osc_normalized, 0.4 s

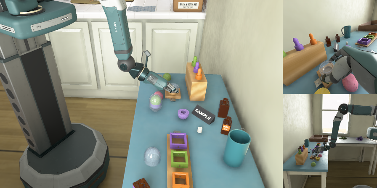R 633 247 39, 33 70 -63, 90 -44 -1, 33, tips 15 13 124, 15 78 126, 6 45 62. Camera 1026 -543 617, -48 67 -57, 82 57 -2

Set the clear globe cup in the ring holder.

[0.000, 0.000, 0.000, 0.000, 0.000, 0.000, 0.08, -0.001, -0.092, 0.003, -0.004, 0.097, 0.004, 0.000, -0.006, 0.032]
